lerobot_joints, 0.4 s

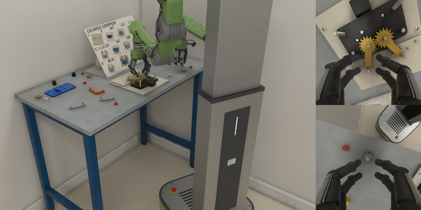R joints -15 -6 40 69 134 128 16, 478 -90 55, 0 0 -100, -68 73 0, 31, tips 19 -23 147, 18 23 147, -18 23 147, -18 -23 146. L joints -2 0 19 87 131 134 42, 471 179 42, -1 -1 -100, 2 100 -1, 37, tips 19 25 146, 18 -28 146, -18 -27 146, -18 27 146. Torso joints 829. Base. Camera -1126 855 776, 79 -39 -48, -45 -90 -1
{"right_j1.pos": -15.1, "right_j2.pos": -6.4, "right_j3.pos": 39.8, "right_j4.pos": 68.9, "right_j5.pos": 134.4, "right_j6.pos": 127.8, "right_j7.pos": 16.3, "right_grip.pos": 24, "right_thumb_x.pos": 18.5, "right_thumb_y.pos": -23.5, "right_thumb_z.pos": 146.5, "right_index_x.pos": 18.4, "right_index_y.pos": 23.3, "right_index_z.pos": 146.9, "right_middle_x.pos": -18.4, "right_middle_y.pos": 23.1, "right_middle_z.pos": 146.6, "right_ring_x.pos": -18.4, "right_ring_y.pos": -23.5, "right_ring_z.pos": 146.5, "left_j1.pos": -2.4, "left_j2.pos": 0.0, "left_j3.pos": 18.6, "left_j4.pos": 86.5, "left_j5.pos": 131.0, "left_j6.pos": 133.9, "left_j7.pos": 42.0, "left_grip.pos": 29, "left_thumb_x.pos": 18.8, "left_thumb_y.pos": 25.2, "left_thumb_z.pos": 146.4, "left_index_x.pos": 18.4, "left_index_y.pos": -27.7, "left_index_z.pos": 145.8, "left_middle_x.pos": -18.4, "left_middle_y.pos": -26.6, "left_middle_z.pos": 145.8, "left_ring_x.pos": -18.4, "left_ring_y.pos": 26.6, "left_ring_z.pos": 146.1, "t1.pos": 829.2, "forward.pos": 0.0, "left.pos": 0.0, "turn_left.pos": 0.0}

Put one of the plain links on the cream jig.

{"right_j1.pos": -15.2, "right_j2.pos": -6.5, "right_j3.pos": 39.8, "right_j4.pos": 68.9, "right_j5.pos": 134.4, "right_j6.pos": 127.8, "right_j7.pos": 16.4, "right_grip.pos": 25, "right_thumb_x.pos": 18.5, "right_thumb_y.pos": -23.7, "right_thumb_z.pos": 146.6, "right_index_x.pos": 18.4, "right_index_y.pos": 23.7, "right_index_z.pos": 147.0, "right_middle_x.pos": -18.4, "right_middle_y.pos": 23.5, "right_middle_z.pos": 146.7, "right_ring_x.pos": -18.4, "right_ring_y.pos": -23.4, "right_ring_z.pos": 146.8, "left_j1.pos": 5.0, "left_j2.pos": -5.0, "left_j3.pos": 24.2, "left_j4.pos": 91.0, "left_j5.pos": 123.5, "left_j6.pos": 143.9, "left_j7.pos": 40.1, "left_grip.pos": 30, "left_thumb_x.pos": 18.8, "left_thumb_y.pos": 27.1, "left_thumb_z.pos": 146.4, "left_index_x.pos": 18.4, "left_index_y.pos": -27.6, "left_index_z.pos": 146.5, "left_middle_x.pos": -18.4, "left_middle_y.pos": -28.0, "left_middle_z.pos": 146.5, "left_ring_x.pos": -18.4, "left_ring_y.pos": 26.6, "left_ring_z.pos": 146.1, "t1.pos": 829.1, "forward.pos": -0.1, "left.pos": 0.1, "turn_left.pos": 0.0}
